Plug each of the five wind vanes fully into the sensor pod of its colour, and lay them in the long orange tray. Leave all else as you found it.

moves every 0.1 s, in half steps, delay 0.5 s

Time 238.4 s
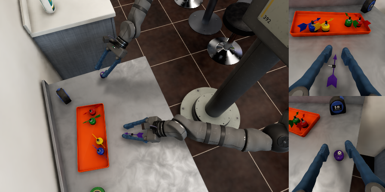C564 R449706381440559446433500574044e531624472 L483709304416554508510500600026e619660286

hold
R500500500500502500460
R500500500500500500460
R500500500500500500460
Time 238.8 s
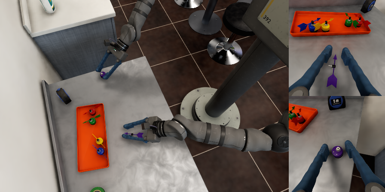C564 R449713381440559446433500574044e532629471 L483709304416554508510500600026e619660286

R500500500500500500461
hold
hold
L500508500
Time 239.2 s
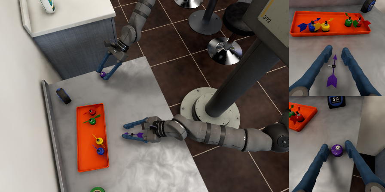C564 R449714381440559446433500575044e532630471 L483709304416554508510500600026e619660286

L500522500
L502532501500502500500e495498504
L502532501e495494501
L500522500
hold
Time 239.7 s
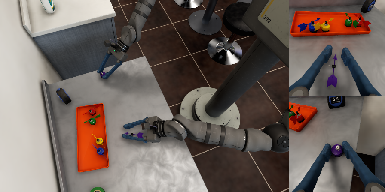C564 R449714381440559446433500575029e532630471 L483709304416554508510500600026e619660286

hold
hold
L500504500501500498490
L500504500501500498490
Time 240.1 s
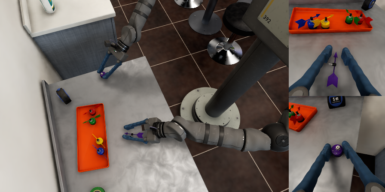C564 R449714381440559446433500575029e532630471 L483713304416554509510500599026e618660287

L500504500500500500490
hold
L500504500500500500486
hold
L500502500500500500497
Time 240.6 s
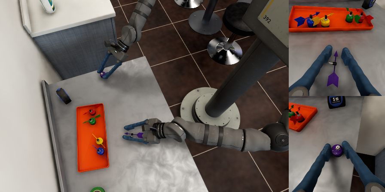C564 R449714381440559446433500575029e532630471 L483714304416554509511500599026e618660287

hold
R502494497
R508484493500504500500
R524480479500508500500
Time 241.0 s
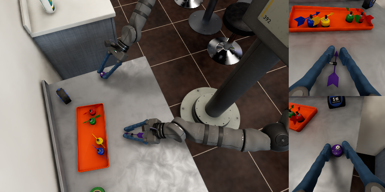C564 R449714381440559446433500575029e532630471 L483714304416554509511500599011e618660287

R548482460500514500500
R570488441500520500500
R588494426500526500500
R595498423502528501500
